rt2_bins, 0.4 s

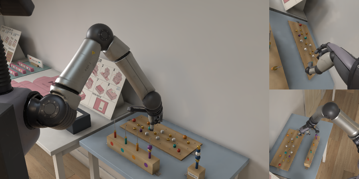R 375 -432 130, -1 0 -100, 99 -14 -1, 22, tips 14 16 90, 13 63 92, 5 37 62, -8 34 55. Base. Camera -625 -527 764, 90 16 -41, 17 -99 -1

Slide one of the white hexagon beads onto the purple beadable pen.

0 178 123 79 128 128 139 187 128 128 128 128 128 128 128 128 128 128 128 128 128 128 128
